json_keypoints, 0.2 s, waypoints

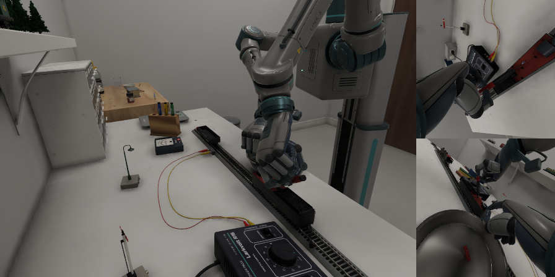R 384 355 35, 17 33 -93, 44 82 37, 0, tips 33 78 94, 29 110 115, 5 28 74, -8 26 69, -19 29 64. L 359 551 97, -57 35 -74, -77 -54 34, 0, tips 18 -37 104, 19 -58 104, 7 -32 70, -8 -28 64, -17 -31 57. Camera 523 945 364, 0 -92 -38, -100 3 -5
{"right": {"points": [363.4, 314.6, 146.1, 379.2, 346.6, 31.1, 387.9, 362.9, 38.6], "thumb": [32.5, 77.8, 94.3], "index": [28.7, 110.1, 115.4], "middle": [5.1, 28.4, 74.5], "ring": [-8.1, 26.0, 69.3], "little": [-18.7, 28.5, 64.2]}, "left": {"points": [427.3, 508.9, 186.2, 351.0, 545.3, 100.4, 366.5, 556.0, 93.6], "thumb": [17.7, -36.7, 103.9], "index": [18.9, -57.6, 103.8], "middle": [6.8, -32.2, 69.6], "ring": [-8.1, -28.4, 64.3], "little": [-17.1, -31.0, 56.7]}}

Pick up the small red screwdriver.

{"right": {"thumb": [32.1, 77.9, 95.0], "middle": [5.1, 28.4, 74.3], "ring": [-8.4, 26.1, 68.2], "little": [-17.8, 28.7, 64.7]}, "left": {"points": [429.2, 507.4, 188.9, 353.0, 543.8, 103.1, 368.4, 554.5, 96.3], "thumb": [18.0, -43.5, 99.0], "index": [20.2, -50.4, 99.8], "middle": [6.7, -31.8, 70.4], "ring": [-7.8, -28.8, 63.5], "little": [-16.3, -30.9, 57.9]}}
